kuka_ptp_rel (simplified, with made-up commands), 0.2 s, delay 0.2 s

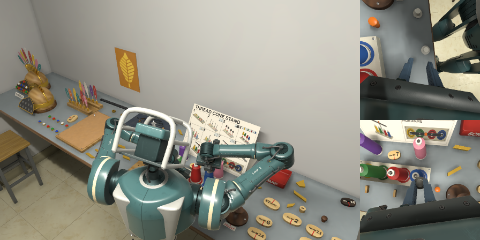R joints 114 45 -108 137 -105 79 95, 382 -144 185, 43 -2 -90, -2 -100 1, 17. L joints 96 21 -109 120 -78 52 -38, 269 -30 87, -26 -32 -91, -77 63 0, 34. Torso joints 409. Base. Camera -644 -302 1204, 78 23 -58, 27 -96 -2

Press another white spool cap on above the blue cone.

R: PTP_REL {A1 -0.04, A2 -0.13, A3 0.03, A4 -0.03, A5 0.01, A6 0.03, A7 0.09}
R: GRIP(0.0)
L: PTP_REL {A1 -0.81, A2 -1.88, A3 -0.75, A4 0.00, A5 -2.19, A6 -0.90, A7 2.52}
